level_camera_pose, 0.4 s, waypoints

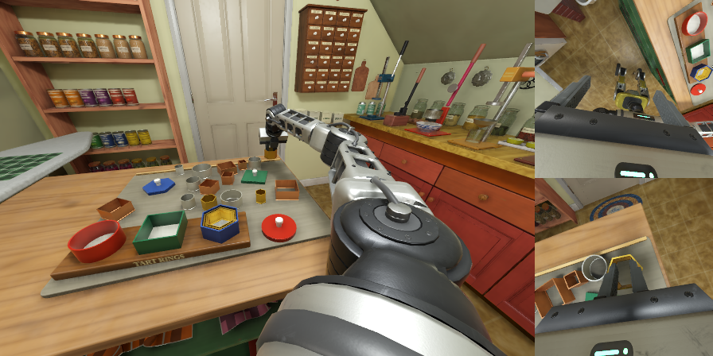R 15 285 762, -8 82 57, 99 0 15, 21. L -367 -70 -69, 0 100 0, 51 0 86, 110. Base. Head -59 30. Camera 387, 0 49 87, 100 0 0
R504571441492582557599500515021 L408483233500600500551500586110 B500500500 E500500

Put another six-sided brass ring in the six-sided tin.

R498569422474582551589500545023
